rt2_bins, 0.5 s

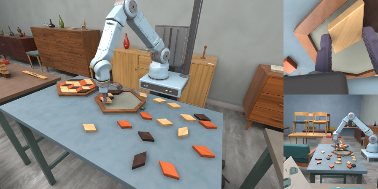R 543 -128 59, 0 0 -100, -87 -50 0, 41. Base. Camera 1046 361 469, -78 -40 -49, -47 88 2

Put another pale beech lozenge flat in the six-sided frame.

0 128 128 120 128 128 128 141 128 128 128
